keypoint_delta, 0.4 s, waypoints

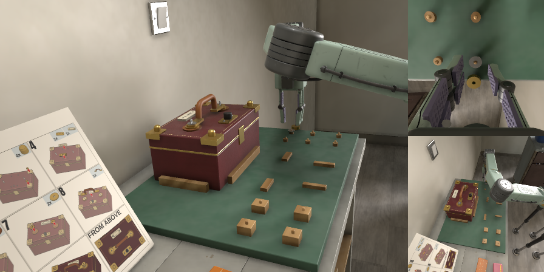R 237 352 1085, 0 100 0, -89 0 45, 35. Camera 1223, -3 34 94, 100 8 0

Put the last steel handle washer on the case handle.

R500527499499500501499500501
